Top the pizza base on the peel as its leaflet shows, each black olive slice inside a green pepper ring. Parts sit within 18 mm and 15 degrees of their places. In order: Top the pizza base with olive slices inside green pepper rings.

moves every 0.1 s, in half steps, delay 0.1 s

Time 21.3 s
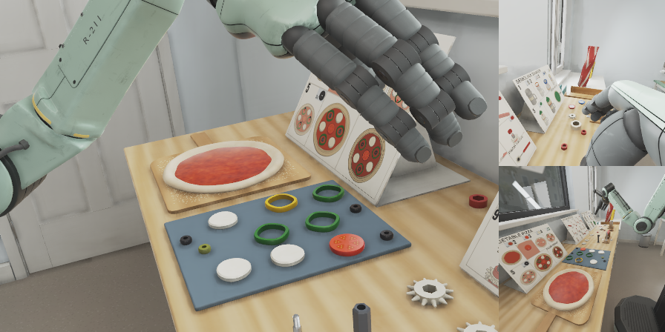C523 R525533344557581486513474404115t519487648i527625649m505626650r484626645e419551389

hold
B499500504
B495500514
B490500527
R497498503 B486500539
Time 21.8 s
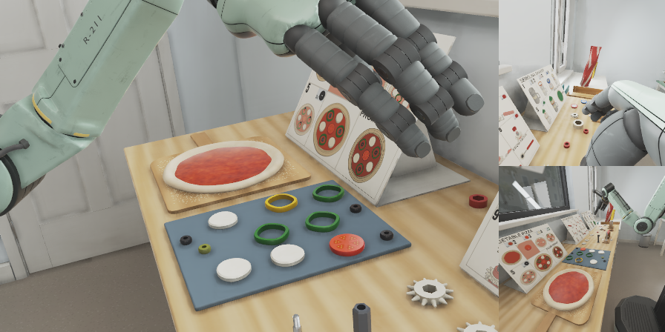C523 R525533348557581487516474405115t519487648i527625649m505626650r484626645e418551389

B483499549
B481499555
B481499556
B481499555
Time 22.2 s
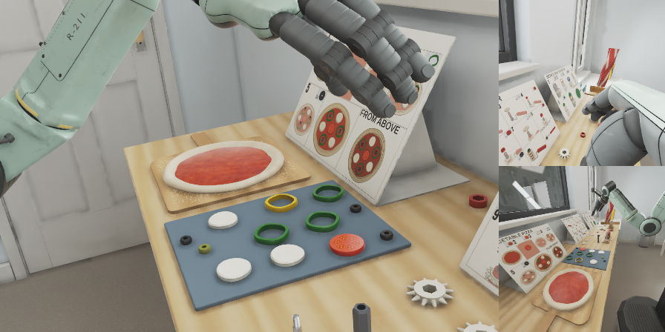C523 R521533369558581496530474408115t519487648i527625649m505626650r484626645e410551393

B482499550
R500500500 B485499542
B489499531
B494500518
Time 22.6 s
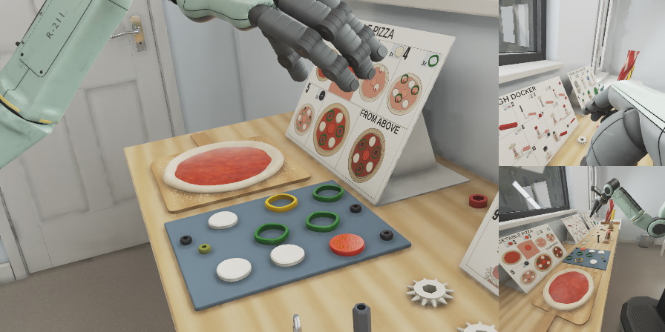C523 R515533388558581504543474413115t519487648i527625649m505626650r484626645e402551396

R503502497
hold
hold
hold
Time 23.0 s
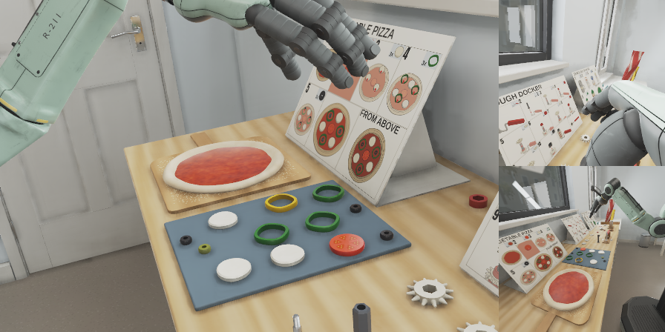C523 R515533390558581506545474414115t519487648i527625649m505626650r484626645e400551397

hold
hold
Ri498500500m500485500r500494501
Ri495500500m500453488r500468498
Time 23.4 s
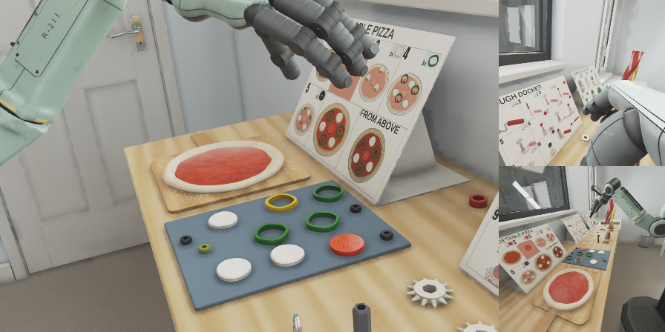C523 R514533390558581506545474414115t519487648i527625649m505625650r484626645e400551397

Ri494500499m502434460r501431472
Ri495500499m503449444r503434442
Rm503478457r505465444
Rr502492469
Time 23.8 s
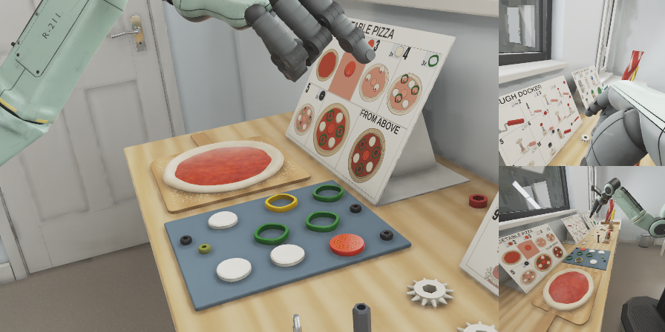C523 R515533390558581506545474414083t519487647i520625648m508554601r487550601e400551397

Rm500499494r500498490
Rr500500494
hold
R501504504t500502501i499491502
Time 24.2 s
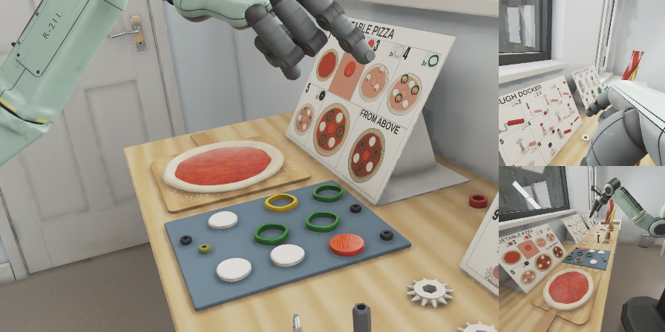C523 R515533390558581506545474414083t520487647i520625648m508552590r487548581e400551397

R507518515500494503500t500506501i500488502
R514534522496486508500t500509501i500490501
R517542523491468518500t500511501i500495500
R515548521487452524500t500502501i500497501
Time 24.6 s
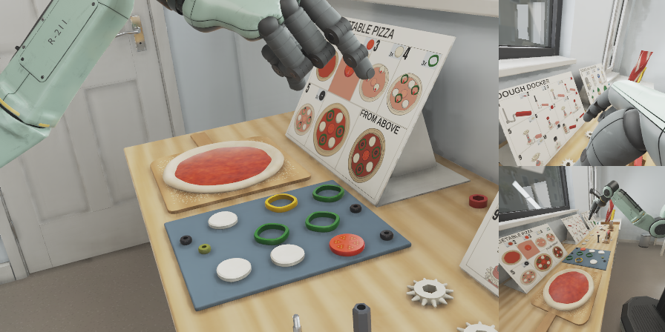C523 R517538394553584508553475419070t520494649i520613650m508552589r487549580e400551397

R516548518484444527500t500495499i500499500
R514548517480442525500t500496499
R514548520477442522500t500502499
R514548522474440519500i500501500
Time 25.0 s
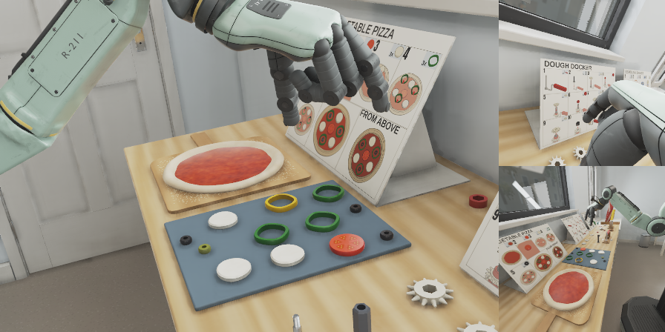C523 R519550398530595513585480452069t520494649i520611650m508552589r487549580e402551394

R512548524472440516500t500503499
R511550522469442513500t500504500
R511550522468442509500t500510502i500489501m500500498r500500499
R508552522467440507500t500501500i500501500m500500499
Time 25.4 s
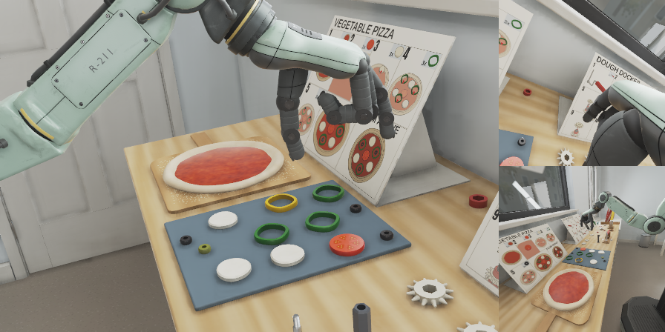C523 R521561403515599500599485498064t520499649i520611650m508552589r487549580e406549393

R507552523467440502500t500499500i500503500m500500501r500500501
R507552523468442496500r500500501
R505554522468442493500
R504554520467442489500
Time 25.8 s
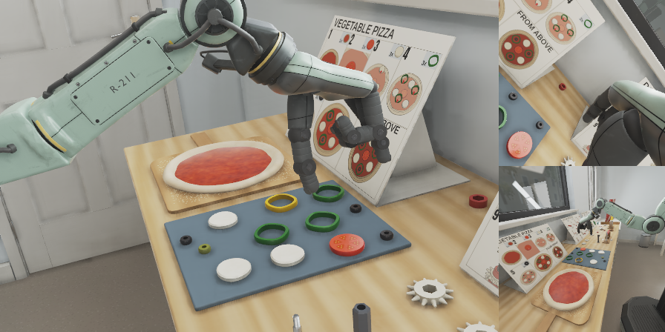C523 R523573407518597481589492544063t520500649i520612650m508552590r487549580e407549393

R503554519471442485500
R500554518474444482500
R500554516478448480500
R500554513480452480500
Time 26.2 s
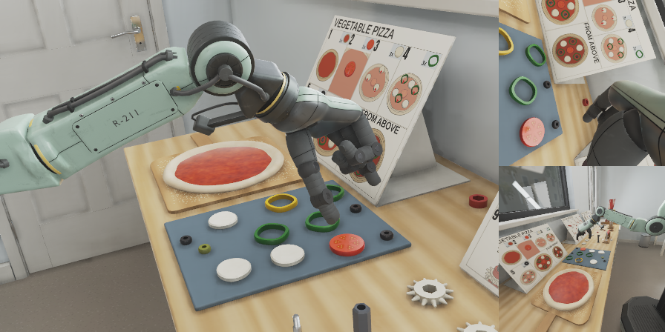C523 R524585411539588473561498579063t520500649i520612650m508552590r487549580e404550393

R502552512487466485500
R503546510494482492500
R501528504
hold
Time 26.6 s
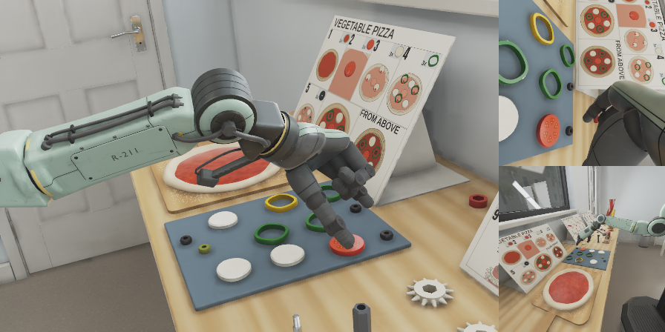C523 R526595413552582475542501591063t520500649i520612650m508552590r487549580e401551392

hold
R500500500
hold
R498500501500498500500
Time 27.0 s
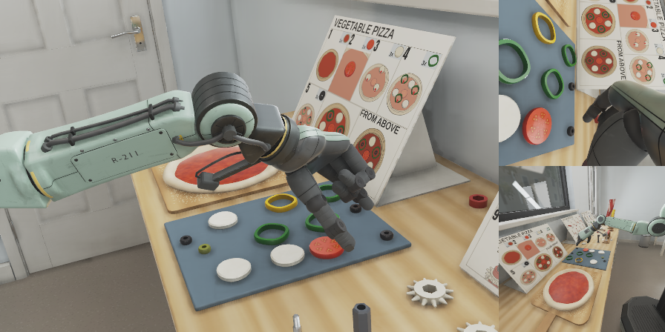C523 R526595413552582475543500590063t520500649i520612650m508552590r487549580e401551392

R491502505500490500500t500503500i500497500
R485506507500480500500t500507500i500493500
R484508503500466500500t500501500i500499500
R487508500500454500500t500510500i500490500m500500498r500500498
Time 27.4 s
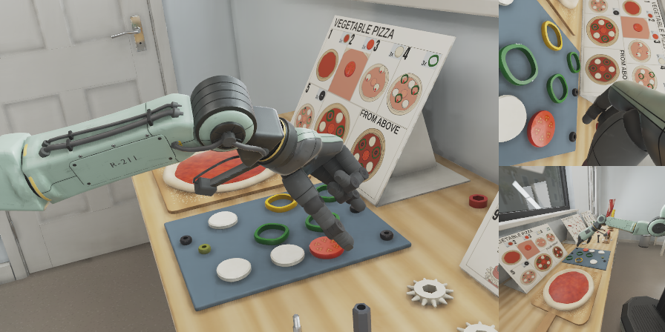C523 R523596415555582481532501595056t520504649i520607650m508552590r487549580e401551392

R490508501501444502500t500500499i500499500m500501500r500499500
R492508499501440502500t500502499i500498499m500500501
R492506499501438502500t500503500i500497500m500500501r500500501
R492508499500438503500t500514500i501486500m500500497r500501497
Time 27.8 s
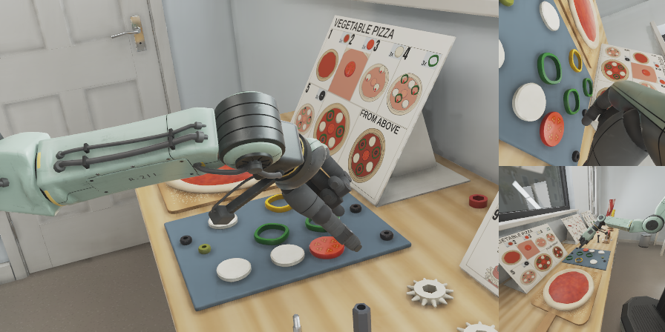C523 R521598416558581506490500599052t520507648i520604650m508553590r487548580e408548388

R492508499500442503500t500501500i500501500m500500499r500501500
R493508501500448503500m500500501r500500501
R493510504500460503500
R491510505500472503500
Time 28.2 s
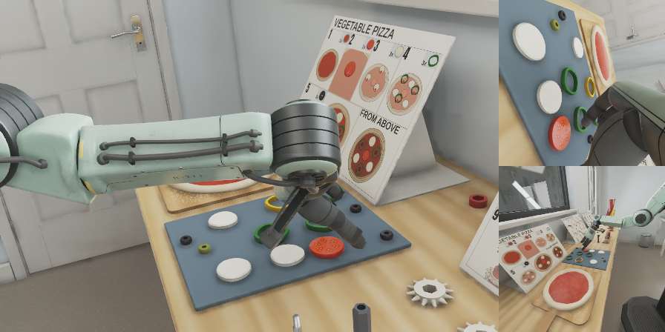C523 R519600417550582528450500587048t520510649i520603650m508552589r487549580e423541385

R494508502500486500500
R497502500
hold
hold
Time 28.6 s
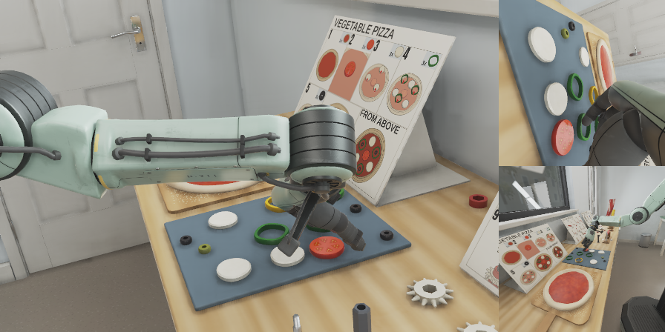C523 R517601417548581533443500582050t520509649i520604650m508553590r487548580e427538384

R498516501498500501500t500501499i500498500
R496530501t500505494i500495495
R496528501t501510486i500492489
R497520500t502511482i502491485
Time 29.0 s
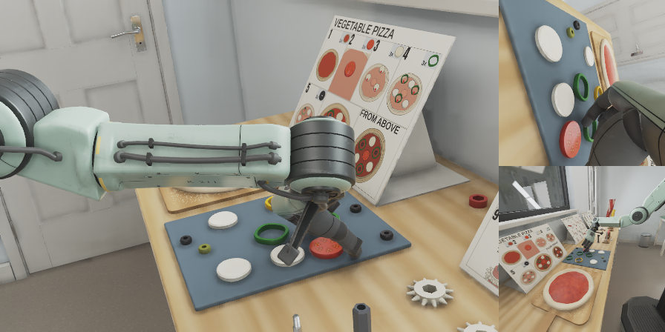C523 R517606418547582533443500582043t520513645i520599647m508553590r487548580e428538384

R497516500t502509487i502492486
R500510500t501508494i502491492
Rt500506498i501491497
Rt500501499i500501500
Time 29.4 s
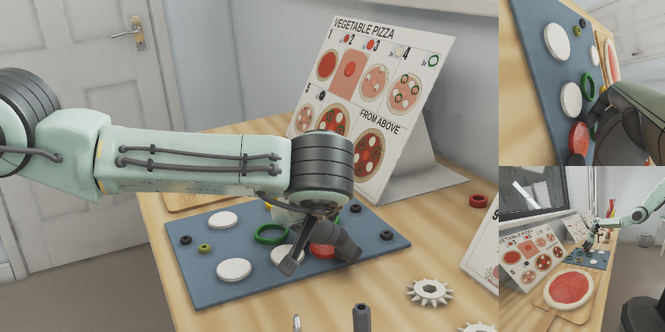C523 R517608418547582533443500582026t522525629i522588631m508553590r487548580e428537384

Rt501502499i500501500m500500497r500500498
Rm500499496r500500496
R500502500i500499499
Rm500500496r500500497
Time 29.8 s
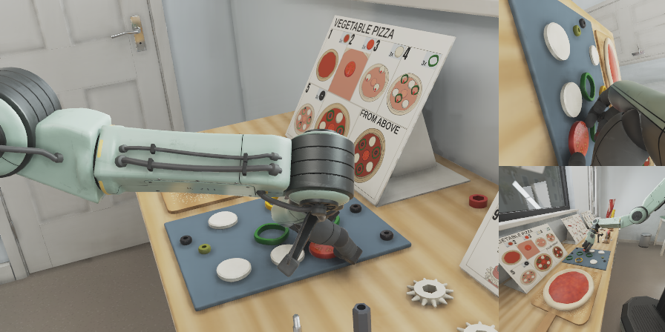C523 R517609418547582533443500582026t523526629i522589631m508552587r487549577e428537384

R500498500r500501497
R498492501m500501497
R498486504t499502500
R495476512i500498499
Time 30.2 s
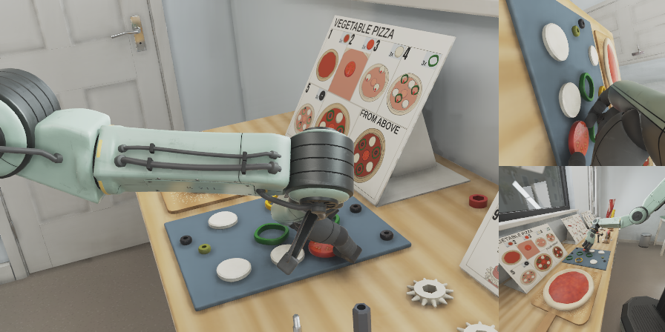C523 R517607418547582533443500582025t523526628i522589631m508553583r487549574e428537384

R490468522t500502500
R481468537500498500500
R481476540i500497500m500500507r500499506
R490490522t500503500i501496500
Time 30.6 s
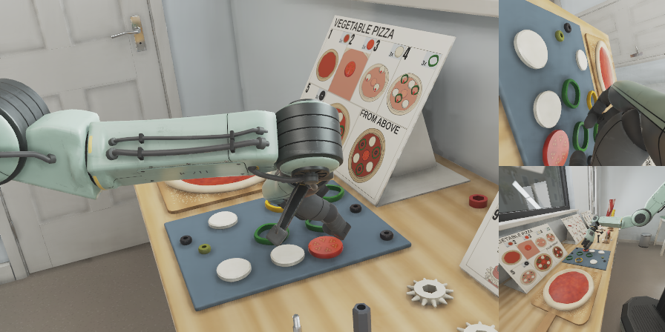C523 R514601424547582533442501582023t522528628i522587630m508553583r487549574e424540386

Ri501496500
Rt500503500i501496500
R502500499500500500500t500499500i500499500
Rt500500499i500499500m500500497r500500497
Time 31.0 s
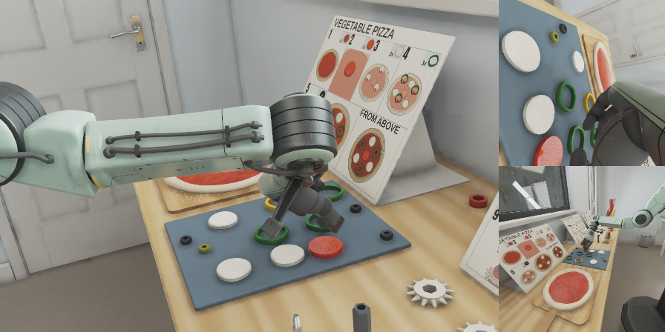C523 R513600425547582533442500582017t522531629i523582630m508553589r487548579e422541388

R500498500t500496500i499503500m500500501r500500501
R505498485t500493500i499507500r500500501
R512500471t499490504i498509504m500500502
R516504466t495490510i497510509
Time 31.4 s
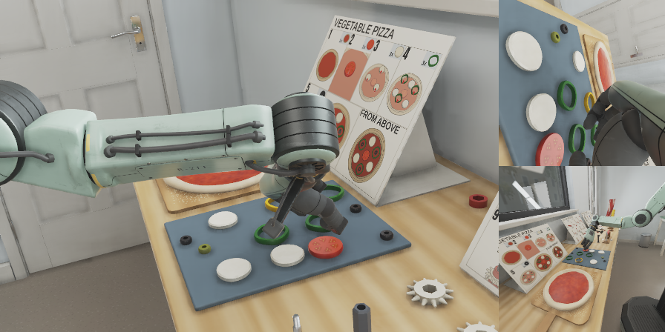C523 R514600423547582533442501582025t522526629i522587630m508553590r487548579e423541387

R514506467501502502500t496490514i497510513
R507504481t499492514i499509515
Rt502493509i500504509
Rt503496505i501504504
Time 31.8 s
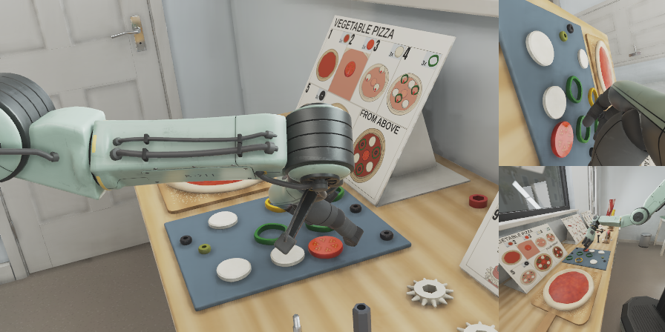C523 R516601418547582533443499582045t519513645i519601648m508553590r487548579e426538384

Ri500502501
R500500500t501499501
Rt501498500
Rt498498500
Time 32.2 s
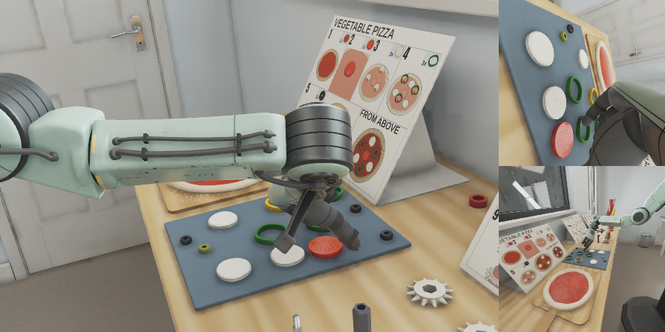C523 R516601418547582533443500582049t521510649i519603650m508553590r487548579e426539384

Rt498499500
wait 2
R500516500t500504497i500496497
R500530500t500508490i500493491
R500530500t501511483i501491486
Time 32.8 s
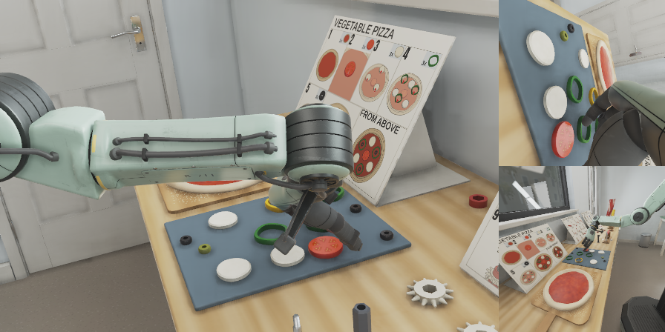C523 R516602418547582533443500582048t520510648i519602649m508553590r487548579e427538384

R500522500t502509484i502491485
R499514498t502508490i502491490
R500508500t501509496i502491495
R500504500t500505499i501492499
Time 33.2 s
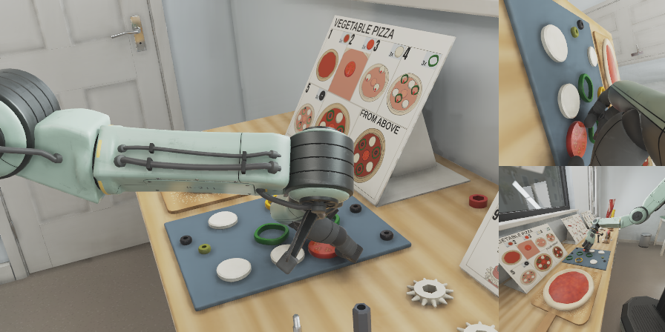C523 R516608418547582533443500582028t522523630i522588632m508553590r487548579e428537384

Rt499498501i500499499
Rt500499501i501498499m500500497r500500498
Ri500499499m500499496r500500496
R500502500t501503498i500497499m500500496
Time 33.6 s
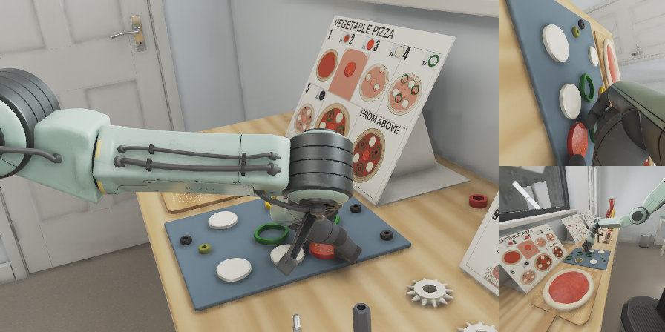C523 R516608418547582533443500582026t521524630i522585630m508553589r487549579e428537384

Ri500497500m500500496r500500497
Rr500501498
R500500500m500500498r500501498
hold
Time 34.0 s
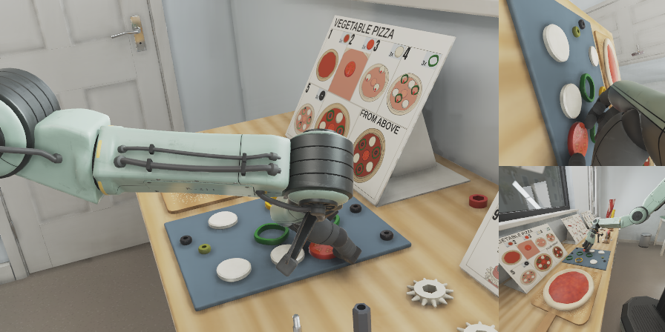C523 R516608418547582533443500582025t522525629i522586631m508553584r487549575e428537384

R500498500m500500499
R500496500
R500490503
R498484504
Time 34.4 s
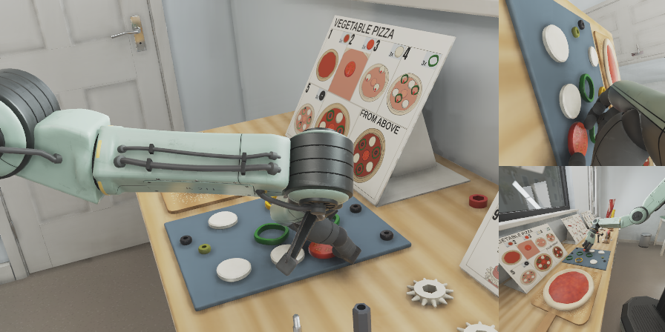C523 R516608418547582533443500582024t522526629i522585631m508553582r487550573e428537384

R495476512
R490468522
R481468537502498499500i500496499
R476470555502496499500
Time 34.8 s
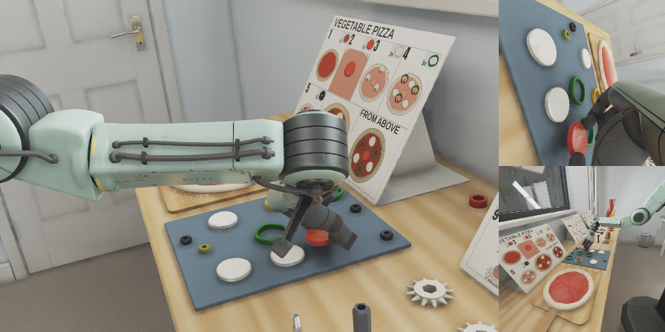C523 R515603420547582533443500582024t522526628i522585631m508553582r487550573e425540385

R467474570500496500500
R462478582500496500500
R457484589500496500500
R456488593502496499500
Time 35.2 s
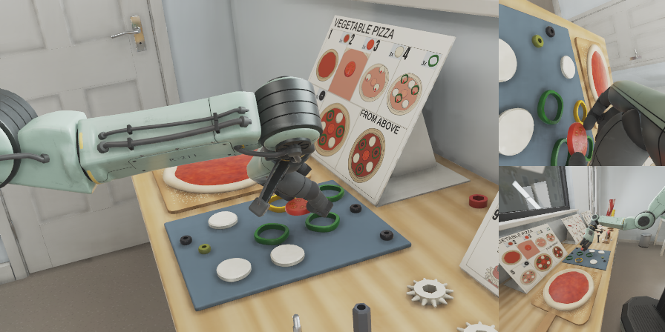C523 R508597435546582534441500581023t522526628i522584631m508553582r487550573e418544391

R457492594503496500500
R457494594503494500500
R457496594
R454500594502496499500
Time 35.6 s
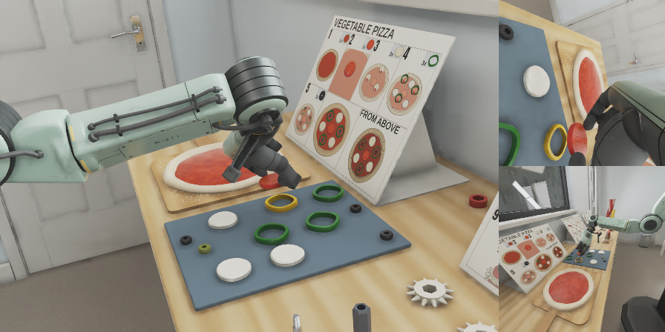C523 R499595456545582535438500579023t522526628i522584631m508553582r487550573e411547398

R454500594502494499500
R456502593501494502500
R457506594501496502500
R457510594502496499500
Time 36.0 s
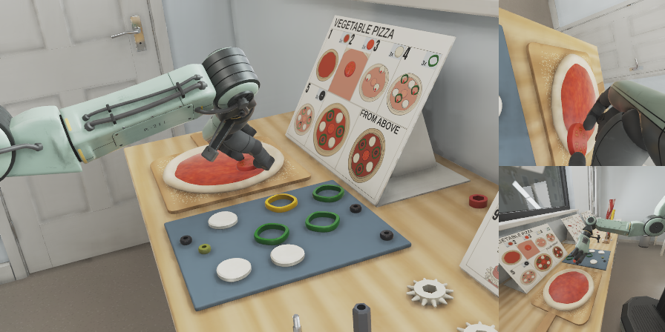C523 R489595477544582537436500576023t522526628i522584631m508553582r487550573e407548404

R459512590502494499500
R459514585
R466520574503496500500
R472526560
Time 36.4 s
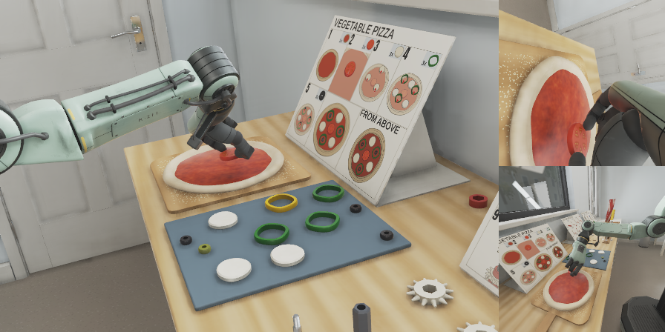C523 R479597498543582538433501575023t522526628i523583631m508553582r487550573e405547411

R481528542
R486530527500498500500
R493526514
R500518506
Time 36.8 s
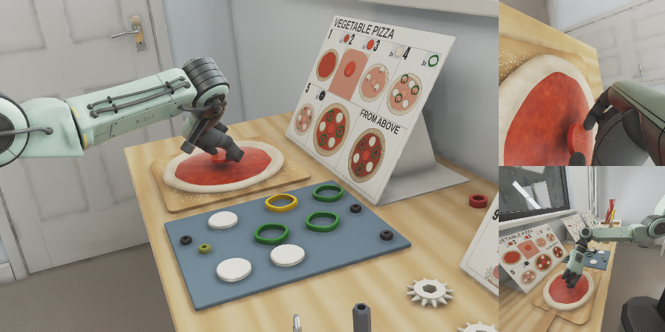C523 R474604508542582539432500573023t522526628i523583631m508553582r487550573e405546416

hold
R500502500
hold
hold
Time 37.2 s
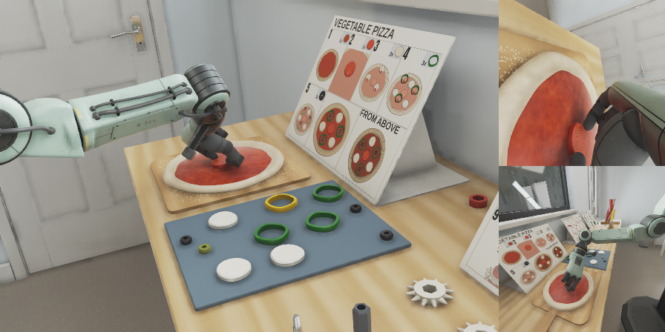C523 R474606509542582539432500573023t522526628i523583631m508553582r487550573e405546416

Rt500501500i500498499
R500502500i500499500
R500500500t500499500i500501500
R500498500
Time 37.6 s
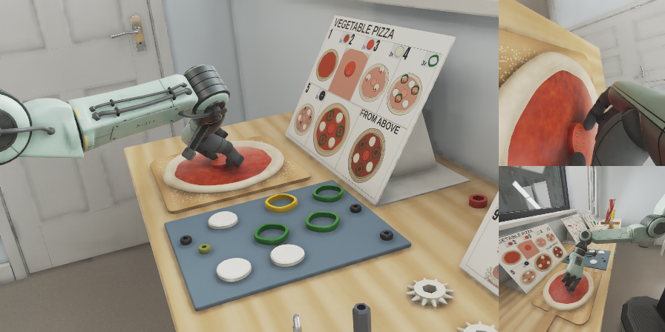C523 R474606509542582539432500573023t523526629i523583631m508553582r487550573e405546416

R499490498t500498500i500502500
R499482496t500497500i500504500m500500501r500500501
R501472486500504500500t497495506i499507502m500500504r500499503
R501464473500508500500t495492511i498509507m500500505r500499505
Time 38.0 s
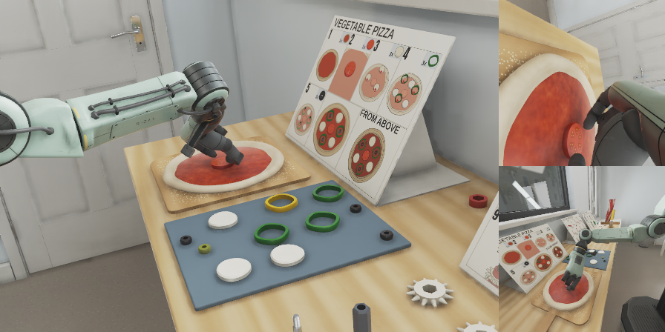C523 R474604509542582539432500573027t523524629i522586631m508553583r487550574e405546416

R502464453500516500500t496491515i497509512m500500505
R502468435500526500500t500491513i498510515r500500503
R501480418498532501500t502494508m500500502
R502488407500534503500t503498503i500503505
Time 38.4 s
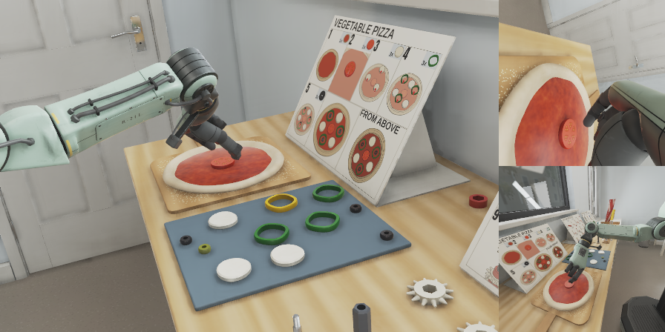C523 R475596498547582534442500581044t518512645i519599645m508553589r487548579e398550409

R505496401500536503500
R505502398498538501500
R504506400498538501500t499499500
R505510401498538501500
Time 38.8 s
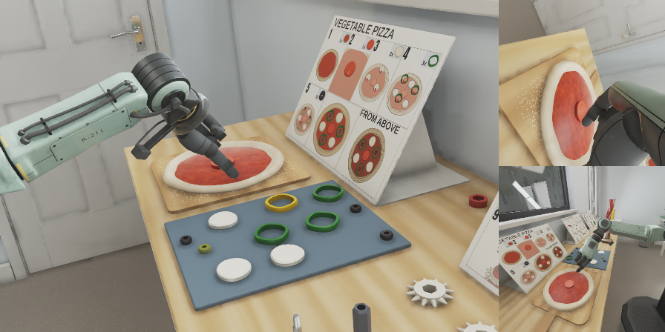C523 R476595476552583520465499594048t521511648i519602650m508553589r487549579e385555398

R505514404497536500500
R505518410497530500500
R503522429498520501500
R504522452
